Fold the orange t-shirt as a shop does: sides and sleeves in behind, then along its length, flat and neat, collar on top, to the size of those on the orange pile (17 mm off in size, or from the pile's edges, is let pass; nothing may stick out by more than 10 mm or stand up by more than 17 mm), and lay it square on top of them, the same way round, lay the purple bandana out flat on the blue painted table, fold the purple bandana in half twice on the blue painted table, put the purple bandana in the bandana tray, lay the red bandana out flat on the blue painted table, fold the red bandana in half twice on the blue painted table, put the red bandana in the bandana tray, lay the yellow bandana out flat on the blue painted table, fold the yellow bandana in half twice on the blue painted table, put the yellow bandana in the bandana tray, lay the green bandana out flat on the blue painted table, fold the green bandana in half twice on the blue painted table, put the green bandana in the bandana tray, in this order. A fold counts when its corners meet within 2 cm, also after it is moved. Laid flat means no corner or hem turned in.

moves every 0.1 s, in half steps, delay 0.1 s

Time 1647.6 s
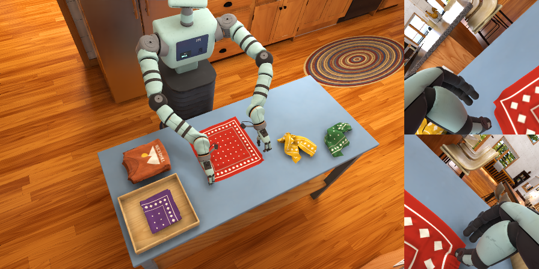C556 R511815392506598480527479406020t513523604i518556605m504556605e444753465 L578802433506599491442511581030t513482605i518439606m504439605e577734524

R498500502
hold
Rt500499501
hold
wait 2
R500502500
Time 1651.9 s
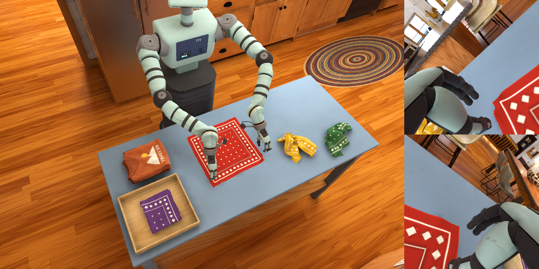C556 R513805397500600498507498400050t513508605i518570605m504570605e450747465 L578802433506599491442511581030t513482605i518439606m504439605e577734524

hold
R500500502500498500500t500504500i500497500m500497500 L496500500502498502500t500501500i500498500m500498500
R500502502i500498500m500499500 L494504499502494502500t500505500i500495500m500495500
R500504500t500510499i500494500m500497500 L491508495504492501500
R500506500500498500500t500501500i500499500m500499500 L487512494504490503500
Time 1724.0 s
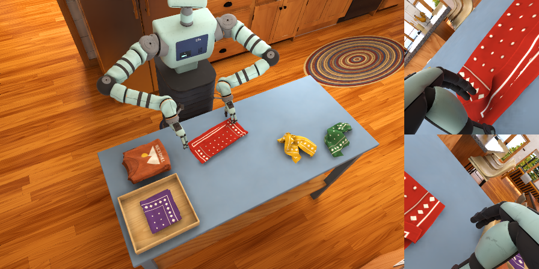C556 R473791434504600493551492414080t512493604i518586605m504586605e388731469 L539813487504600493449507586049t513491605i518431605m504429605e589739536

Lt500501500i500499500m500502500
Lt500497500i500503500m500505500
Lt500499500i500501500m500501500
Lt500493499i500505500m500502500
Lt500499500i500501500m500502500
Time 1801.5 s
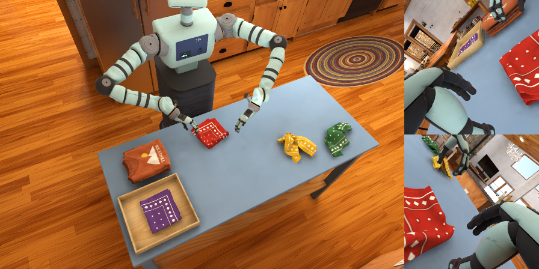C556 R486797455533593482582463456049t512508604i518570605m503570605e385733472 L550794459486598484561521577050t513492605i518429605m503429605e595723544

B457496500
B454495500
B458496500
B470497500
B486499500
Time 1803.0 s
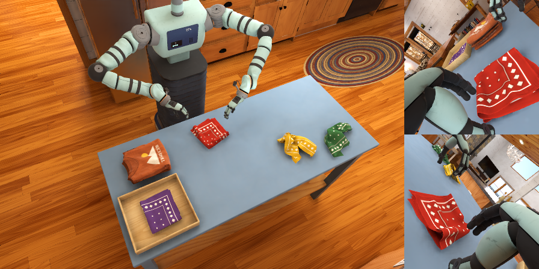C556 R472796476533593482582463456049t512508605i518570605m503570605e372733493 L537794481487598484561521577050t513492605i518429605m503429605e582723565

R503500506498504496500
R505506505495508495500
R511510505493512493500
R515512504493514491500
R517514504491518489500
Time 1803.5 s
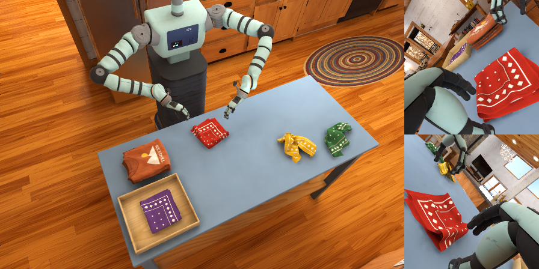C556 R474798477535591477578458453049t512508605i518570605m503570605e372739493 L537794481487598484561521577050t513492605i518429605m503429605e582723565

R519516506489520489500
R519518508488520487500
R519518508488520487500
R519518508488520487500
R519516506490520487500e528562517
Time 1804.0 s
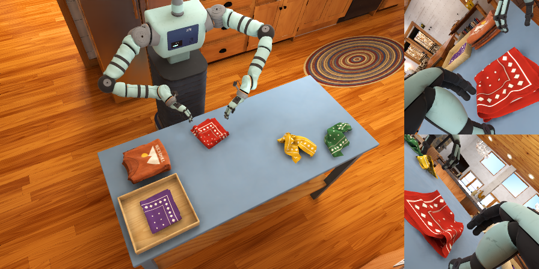C556 R479803477539584462563445445049t512508604i518571605m503570605e377757496 L537794481487598484561521577050t513492605i518429605m503429605e582723565

R517514506490518487500
R517514506491516489500
R513512504493512493500
R509506505495508495500
R504502503496506497500
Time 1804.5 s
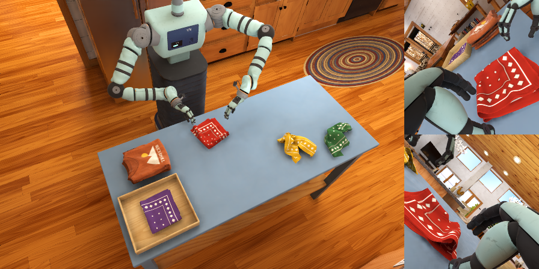C556 R484808478540576449548435441049t512508605i518571605m503570605e383772501 L537794481487598484561521577050t513492605i518429605m503429605e582723565

R502500504
R500498502
hold
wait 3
R498496500
hold
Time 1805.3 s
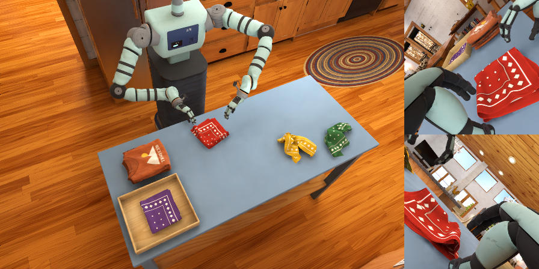C556 R485808478540574447545433441049t512508605i518571605m503570605e385775503 L537794481487598484561521577050t513492605i518429605m503429605e582723565

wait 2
L498498502t500495500i500505500m500505500
L496502502498502502500
L494506503495504505500m500505500
L492510503493506507500t500499500i500501500m500501500
L490512503493508507500t500495500i500504500m500502500
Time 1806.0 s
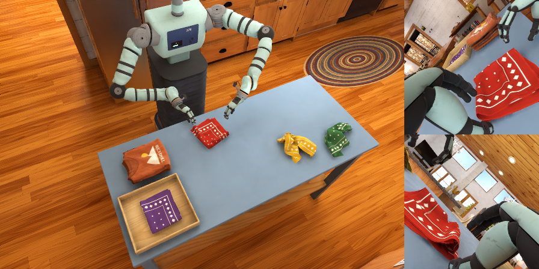C556 R485808478540574447545433441049t512508604i518571605m503570605e385774503 L537795481485597483562523575042t513488605i518433605m503434605e583726566

L490514503491508507500t500499500i500502500m500502500
L488516503489510509500t500495499i500504499
R498498502 L486518504489510511500t501488498i500508499m500505499
L488520503489510511500t500499500i501500500m500501500
L486520504487510510500t500503500i500498500
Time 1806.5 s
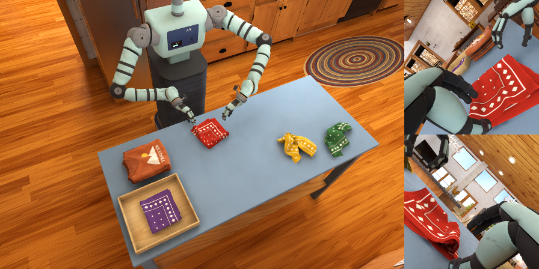C556 R485808478540574447545433441049t512508604i518571605m503570605e384774503 L534800481475594476565534567032t513482604i518438605m503436605e584740569

L486518502487510510500
L486518502489510509500i500498500
L488516499491510509500
L490512499491508509500
L490510501491506509500
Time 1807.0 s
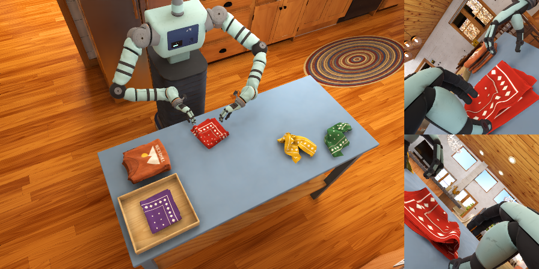C556 R485808478540574447545433441049t512508604i518571605m503570605e384774503 L530806481464588470568547557036t513485604i518436605m503437605e581755572

L490510501493504509500
L490512499493504509500
L488512498493504509500
L490510497493504509500
L490508499493504509500
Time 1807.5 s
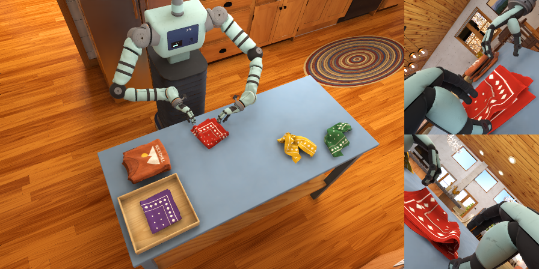C556 R485808478540574447545433441049t512508605i518571605m503570605e384774503 L527809480454582466566557550036t513485604i518436605m503437605e576764572

L490506499493504507500
L492506499495502507500
L494502501497502504500
L496502500498502502500
hold
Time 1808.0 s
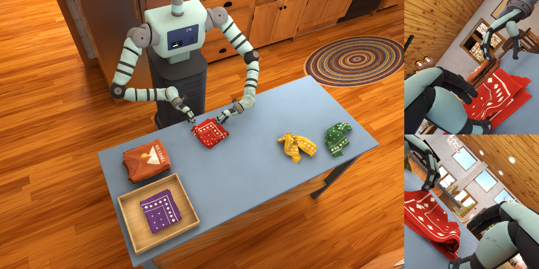C556 R485808478540574447545433441049t512508604i518571605m503570605e384774503 L525812479448577463563564544036t513485604i518436605m503437605e572770571

hold
hold
L498498502
L496498500
L492500499498500500500
L492500497
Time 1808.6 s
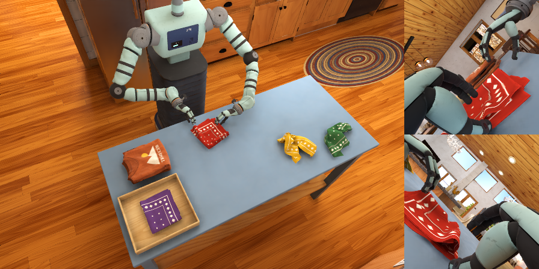C556 R485808478540574447545433441049t512508604i518571605m503570605e384774503 L524812479447577464563564544036t513485604i518436605m503437605e571770571

L492498497
L492496499
L492496499
L492496497
L494496497
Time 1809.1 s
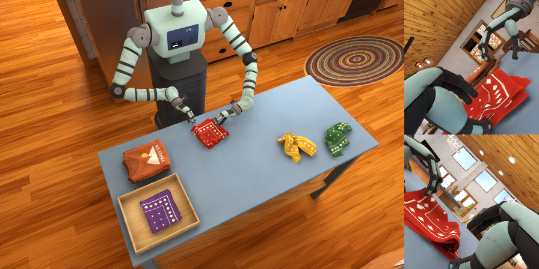C556 R485808478540574447545433441049t512508604i518571605m503570605e384774503 L522812478447576463563564543036t513485604i518436605m503437605e570771570

L494496499
L494496499
L492496497
L492496497
L492496497
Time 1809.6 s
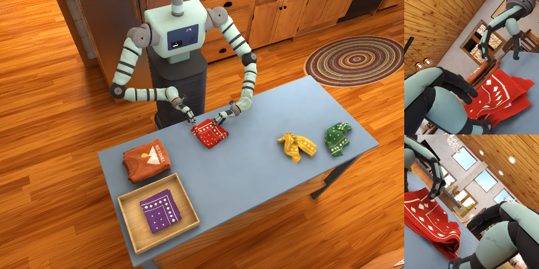C556 R485808478540574447545433441049t512508605i518571605m503570605e384774503 L520812476447576463563565543036t513485604i518436605m503437605e569771568

L492496497
L492496497
L492496497
L494496499
L496496499
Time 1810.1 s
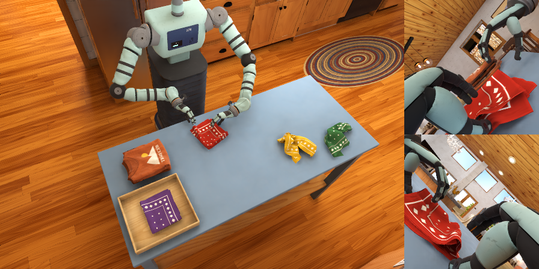C556 R485808478540574447545433441049t512508604i518571605m503570605e384774503 L518812475447576463563565543036t513485604i518436605m503437605e567771567

L496496500
hold
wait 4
L498496502
L498494502
L498492502
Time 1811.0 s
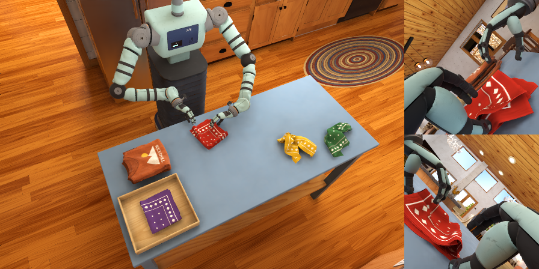C556 R485808478540574447545433441049t512508604i518571605m503570605e384774503 L517812474447576463563565543036t513485604i518436605m503437605e567771567

L498492502
L498492502
L498492502
L498492502
L498492500
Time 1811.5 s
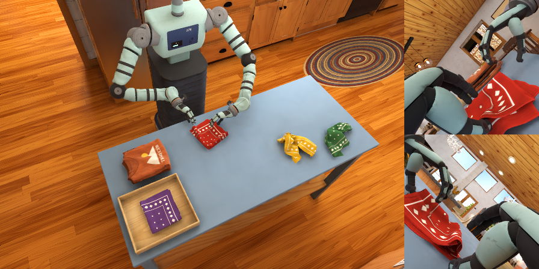C556 R485808478540574447545433441049t512508604i518571605m503570605e384774503 L517811474447576463563564543036t513485604i518436605m503437605e568770567

hold
hold
hold
L500498504t500499500
L503500506502500500500t500495500i500503500m500502500
L503500506t500498500i500502500
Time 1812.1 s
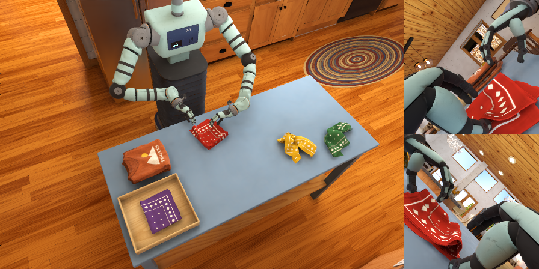C556 R485808478540574447545433441049t512508604i518571605m503570605e384774503 L517810474447577463563564544036t513485604i518436605m503437605e568770567

L502500504t500496500i500504500m500505500
L500502504t500496500i500504500m500505500
L501502506t500494500i500507500m500505500
L503500506t500497500i500504500m500505500
L502500504t500497500i500504500m500505500
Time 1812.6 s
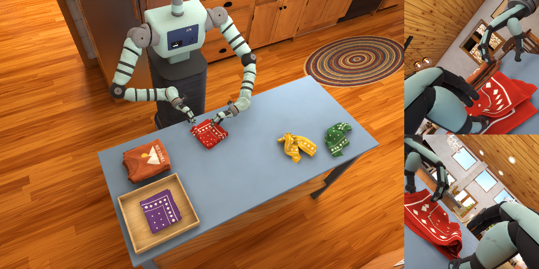C556 R485808478540574447545433441049t512508604i518571605m503570605e384774503 L517812475447577464563564544023t513478604i518443605m504443605e568770567

L502502504t500497500i500504500m500505500
L502502504i500504500m500505500
L503502506t500497500i500504500m500505500
Lt500497500i500505500m500505500
L500500504t500497500m500505500
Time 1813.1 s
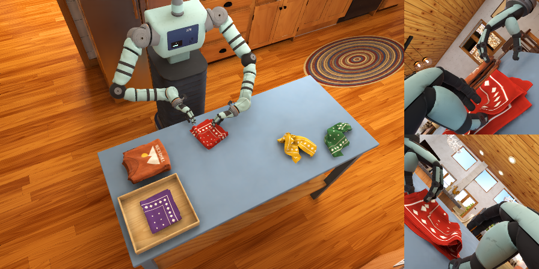C556 R485808478540574447545433441049t512508604i518571605m503570605e384774503 L518813476447577464563564544014t513475604i518448605m504450605e568771568

L500498502t500496500i500505500m500505500
Li500505500m500505500
Lt499496500i500505500m500505500
Lt499496500i500505500m500505500
Lt500496500i500505499m500505499
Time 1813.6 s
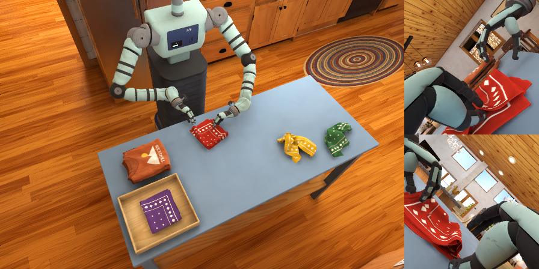C556 R485808478540574447545433441049t512508605i518571605m503570605e384774503 L518813476447577464563564544001t513470604i518455606m504458606e568771568

Lt500496501i500506499m500504500
Lt500495500
Lt500494500
Lt500492499
Lt500493498i499502499m500503498
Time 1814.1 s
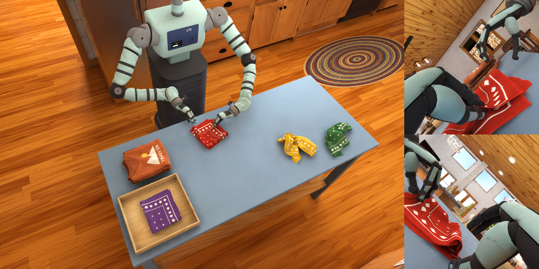C556 R485808478540574447545433441049t512508604i518571605m503570605e384774503 L518813476447577464563564544000t513468606i519459605m503460607e568771568

Lt501488496i499506498m501505497
Lt502483493i498509496m501507496
Lt502482493i498510496m501507496
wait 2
Lt502484494
L500498504
L503498506
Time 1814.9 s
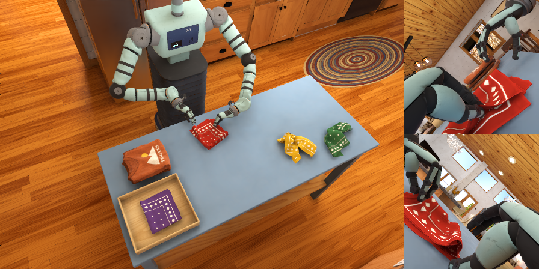C556 R485808478540574447545433441049t512508605i518571605m503570605e384774503 L518813476447577464563564544000t512465605i517459605m504461606e568771568

L505498505
L507498505
L507498505498498500500
L507498507
L507498507
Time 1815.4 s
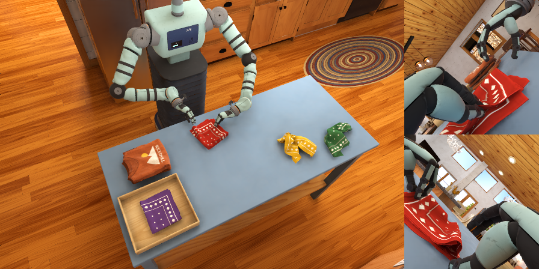C556 R485808478540574447545433441049t512508605i518571605m503570605e384774503 L520813477447577463562564544000t512465605i517459605m504461606e568771569

L507498507
L507498507
L505498505
L505498505
hold
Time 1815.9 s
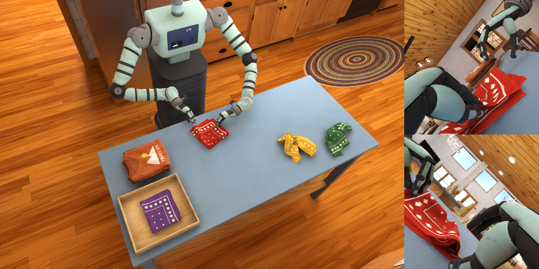C556 R485808478540574447545433441049t512508604i518571605m503570605e384774503 L522814478447576463563564544000t512465605i517459605m504461606e569771570

L500496504
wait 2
Rt500503500i500497500m500497500 L498496500
R498498500500496500500i500499500m500499500 L496494499t501490496i500504498m500501498
R498498498500492500500t501509499i500495499m500497499 L494492499t501502499i501494501m499490501
R498498498502490502500t500503500i500497500m500497500 L492492499500502498500t500511500i501488501m500488500
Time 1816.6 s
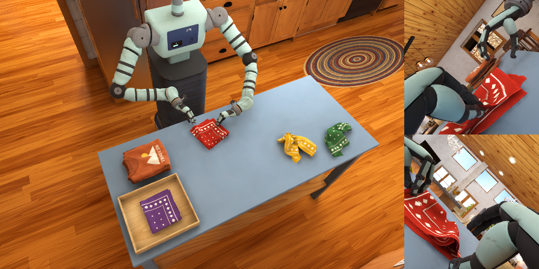C556 R485808478541574447546433441046t513510605i518569605m503569605e384774502 L522813478447576463562564544000t512465605i517459605m504461606e570771570

R498498500502486502500t500507500i500495500m500497500 L492492499t500512500i501485500m500484500
R498498498500484502500t500499500i500499500 L494492499t501501500i501495500m500499499
R498498496500482502500e490466481 L496492500t500501500i500497499m500498500
R496500497502480502500t500497500i500501500 L498492500t500504500i500496500m500495500
R496498497502480502500 Lt500510500i500491499m500489500
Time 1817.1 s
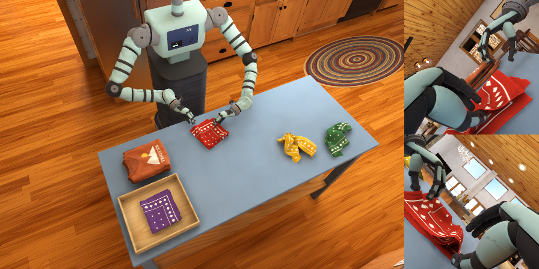C556 R484809477546576454554435447038t513515604i518565605m503566605e381767499 L520812477448577463563564544011t513472605i518448606m503450605e570770569

R498498496502480502500 L500494502t500501500i500499500m500499500
R498498496502480502500 L500494504t500503500i500497500m500497500
R498500496502480502500 L505494505t500506500i500494500m500494500
R498500496502480502500 L507496507
R498498496502482502500 L509496511
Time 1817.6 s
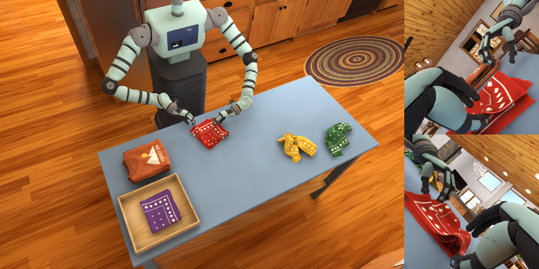C556 R484810476553577465565437458040t513513604i518566605m503566605e378759496 L521811477448577463563564544024t513479605i518442606m503442606e570770570

R500498496500486502500e501484492 L514496512
R500498496500488502500 L516494512
R500500498502492500500 L516494512
R502498498502496500500 L514494512
R502498498500498500500 L512494513
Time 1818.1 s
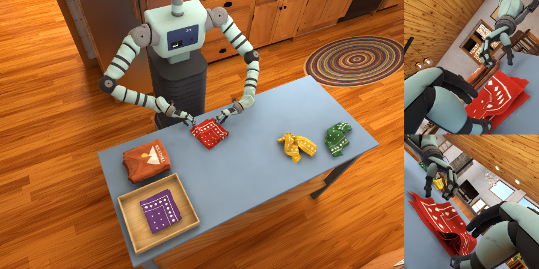C556 R483810474555579472570438465040t513513604i518566605m503566605e377756495 L524811479448577463563564544035t512484605i518436605m503436606e573769572

R504498498 L512492515502498498500
R506498499 L514490516505494495500
R506498499 L514488516507492493500
R508498499 L514486518507492491500
R510498497 L514484518507490491500
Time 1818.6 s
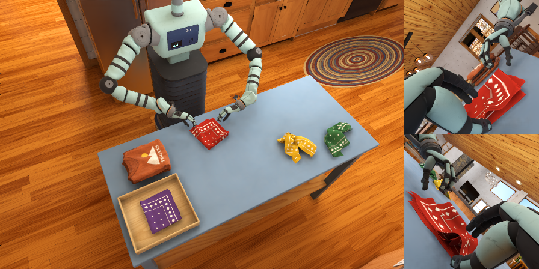C556 R485811473556579474571438466040t513513604i518566605m503566605e378756495 L528809483452580464564560548036t512485605i518436605m503436606e577766576

R508498497 L514482518509490491500
R508496499 L512482519509490491500
R508498499 L512484519509490489500
R508498499 L510484517509490489500
R508498499 L510486513509490491500
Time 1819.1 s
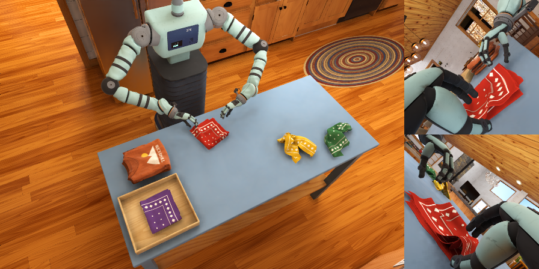C556 R487811472556579474571438466040t513513604i518566605m503566605e380757494 L533806488463587466564550559036t512485605i518436605m503436606e585756581

R506498499 L507488511507492493500
L505490509503494496500
R502496500 L503492508502498498500
L500494504502500498500
hold
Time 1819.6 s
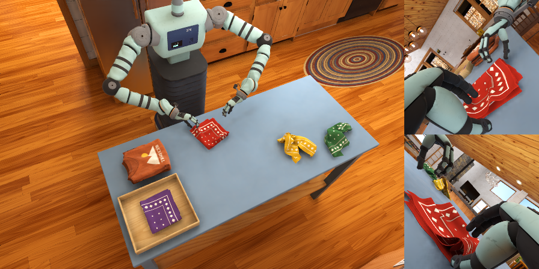C556 R489811472556579474571438466040t513513604i518566605m503566605e382758493 L535804491471590469562543566036t512485605i518436605m503436606e588747581

L498498502
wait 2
R500498502
R504498500
R506496499500498500500
R508496499
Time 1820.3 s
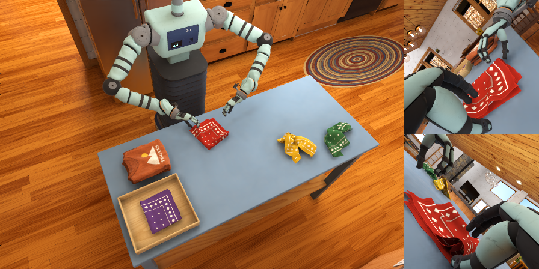C556 R489811471556579474571438466040t513513604i518566605m503566605e382758493 L535804491471591469562542566036t512485605i518436605m503436606e588746581

R510496497
R510498497
R508498497
R505496495
R507496495
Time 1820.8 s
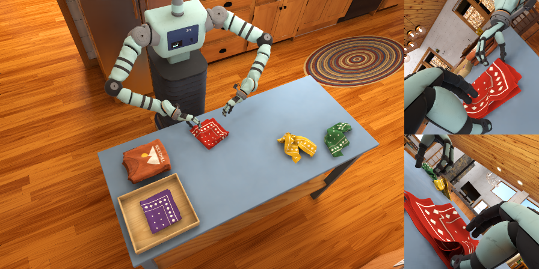C556 R492811470556579474571438467040t513513604i518566605m503566605e384758492 L535804491471591469562542566036t512485605i518436605m503436606e588746581

R507496495e515494492
R507496495e513492492
R505496495498500502500e510498497
R504498498e506502497
R502496500500500500500e506502497
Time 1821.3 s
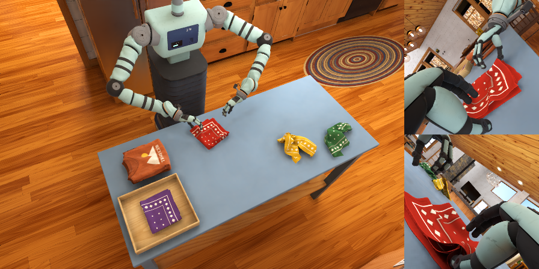C556 R494811468556579474572438467040t513513604i518566605m503566605e387757491 L535804491471591469562542566036t512485605i518436605m503436606e588746581

Re504502500
hold
R500498502
hold
Rt500503500i500497500m500497500
R496498502i500498500m500499500
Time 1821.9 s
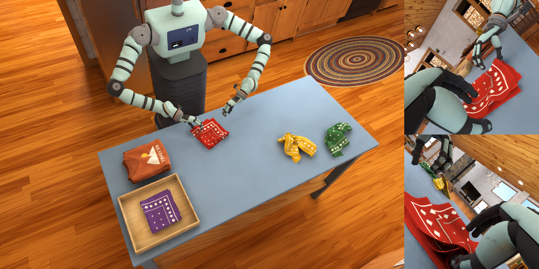C556 R494811468556579474572439467040t513513604i518566605m503566605e387758491 L535804491471591469562542566036t512485605i518436605m503436606e588746581

R494500503t500508499i500495499m500498499
R495502505t500504500i500496500m500496500
R495502505t500502500i500498500m500499500
R495502505t500505499i500497500m500497500
R494500503t500503500i500497500m500497500
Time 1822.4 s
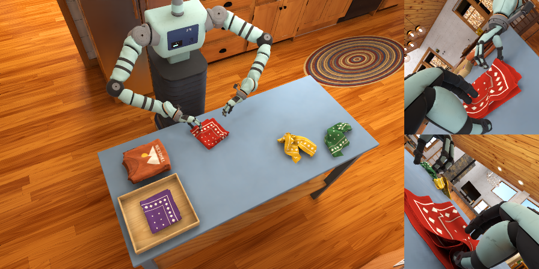C556 R493812468556579474572439467030t513519604i518561605m503562605e387758492 L535804491471591469562542566036t512485605i518436605m503436606e588746581

R494500503i500496500m500495500
R495500505t500502501i500496501
R497500504t500502500i500496500m500496500
R496500502t500503500i500495500m500495500
R494500503t500504500i500494500
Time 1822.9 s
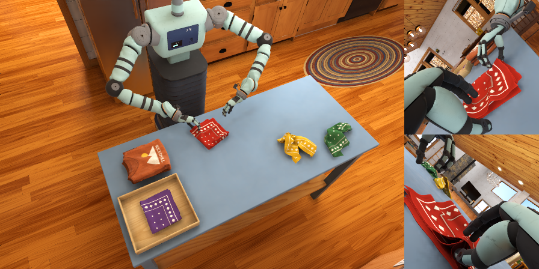C556 R492813469556579474572439467021t513523604i518555605m504556605e386759492 L535804491471591469562542566036t512485605i518436605m503436606e588746581

R495502505m500495500
R495502505t500503500i500495500m500495500
R495500505t499504500i500494500m500495500
Rt499504500i500494500m500495500
Rt500504500i500494500m500495500
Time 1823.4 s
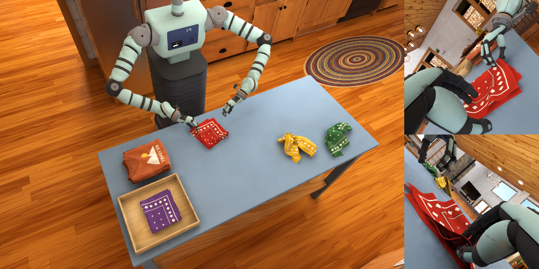C556 R491814470556579474572439467009t513527604i518548606m504549605e384760493 L535804491471591469562542566036t512485605i518436605m503436606e588746581

Rt500505500i500493499m500495500
Rt500505500i500493498m500495500
Rt500505500i500493498m500495500
Rt500506499m500494499
Rt500503499i500497499m500495499
Rt501509497i499495498m500497498
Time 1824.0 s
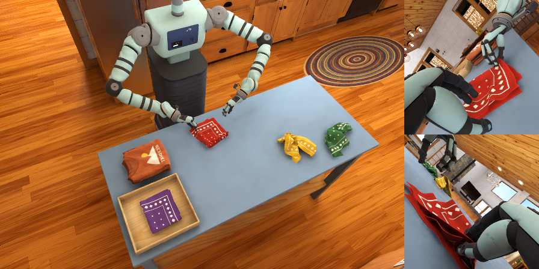C556 R491814470556579474572439467000t512530606i518542606m503543606e384760493 L535804491471591469562542566036t512485605i518436605m503436606e588746581

Rt501514496i499492497m500496498
Rt501517495i499491497m501495497
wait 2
Rm500494497
Rt501516495i497490496
R498498500
hold
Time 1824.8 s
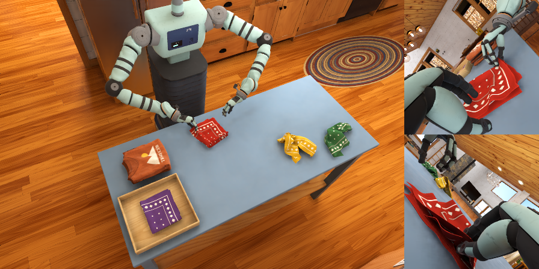C556 R491814470556579474572439467000t513530606i520542606m503542606e384760493 L535804491471591469562542566036t512485605i518436605m503436606e588746581

R498496498
R498496496t501517494
R496498497
R494498497
R493496495
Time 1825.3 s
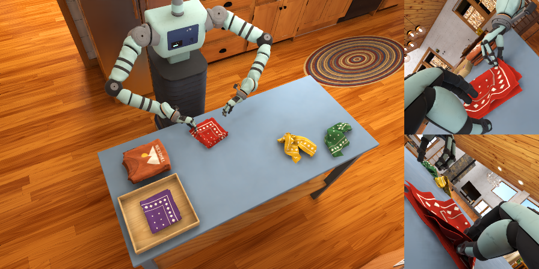C556 R490814468556579474572439467000t513530606i520542606m503542606e384760494 L535804491471591469562542566036t512485605i518436605m503436606e588746581

R495496495
R495498495500500498500
R496498497
R496496497
R496496497e503494496
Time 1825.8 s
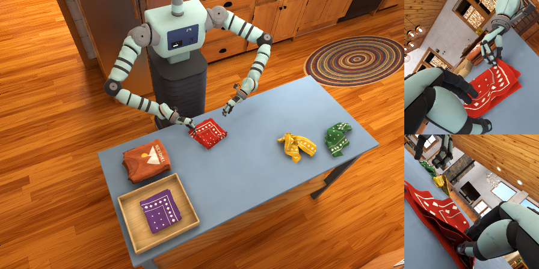C556 R489814467556578474571438467000t513530606i520542606m503542606e383760494 L535804491471591469562542566036t512485605i518436605m503436606e588746581

hold
R498498500
hold
hold
hold
R500496502 L496496502500498500500t500503500i500497500m500497500
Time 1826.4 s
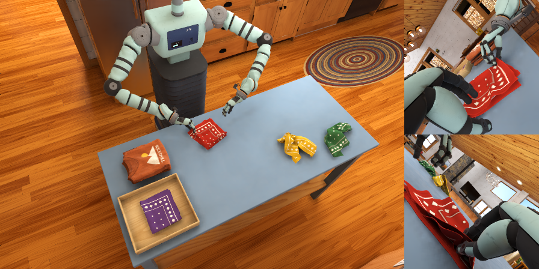C556 R488814466556578474571438467000t513530606i520542606m503542606e383760494 L535804491471591469562542566036t512485605i518436605m503436606e588746581

R500494502 L492498503498494500500
R500492500 L484498504496490500500
R500490500 L478496505496488502500
R500490502 L472496505496484502500
R498490502 L468498506494482503500
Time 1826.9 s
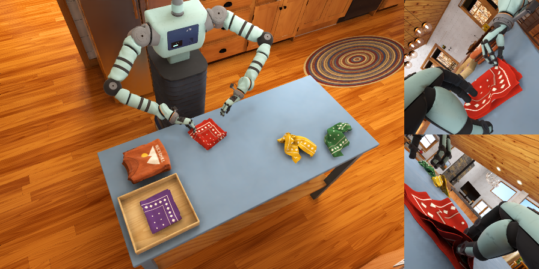C556 R489813466556578474571438467000t513530606i520542606m503542606e383759494 L531804491473590465556544570041t512487605i518434605m503433606e588745580

R498488500 L465498508492480503500
R500486500500502502500 L463498507493478505500e487472463
R500486500 L462498505495476505500e485482462
R500488502 L464498504494476503500e484500470
R500488502 L464500504492476503500e483516474
